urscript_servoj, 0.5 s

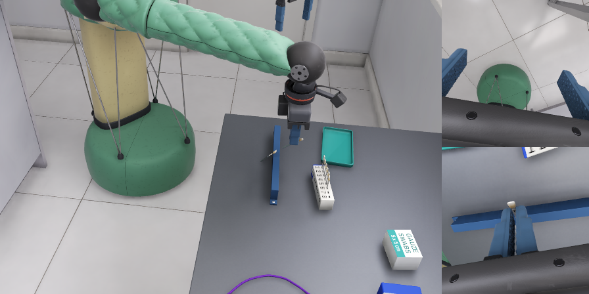R joints 97 25 -106 54 -73 82 -15, 1040 -227 93, -3 8 -100, 67 -74 -7, 5. L joints 97 34 -86 101 97 -96 68, 769 68 213, 0 0 -100, 0 -100 0, 110. Torso joints 538. Camera 1542 -962 755, -56 55 -62, 68 73 3
servoj([1.6930, 0.4339, -1.8437, 0.9346, -1.2737, 1.4388, -0.2690]) # right
rq_move(244) # right
servoj([1.7003, 0.5922, -1.5094, 1.7679, 1.6933, -1.6772, 1.1870]) # left
rq_move(0) # left
set_torso([0.538])

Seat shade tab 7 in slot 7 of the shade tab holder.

servoj([1.6111, 0.4884, -1.6951, 0.8500, -1.2251, 1.1712, -0.4555]) # right
rq_move(240) # right
